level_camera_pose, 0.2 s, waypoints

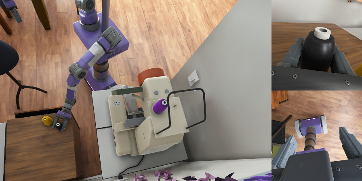R -547 941 826, 0 100 0, -59 0 81, 94. L -317 1436 256, -29 8 -95, -96 -1 29, 56. Camera 1513, 17 91 38, 98 -18 0
R363735456500600500441500581094 L421859314471508405404499529056

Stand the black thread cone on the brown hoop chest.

L421859314471508405404499529044
